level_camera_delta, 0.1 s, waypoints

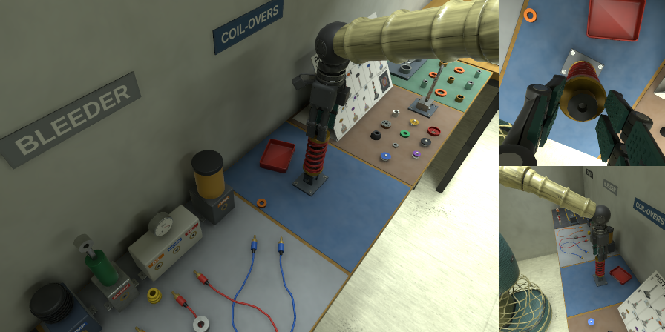R 181 591 670, 1 100 0, 52 0 86, 46. Camera 818, -1 74 67, 100 1 0

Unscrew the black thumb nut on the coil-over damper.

R500503500500500500500
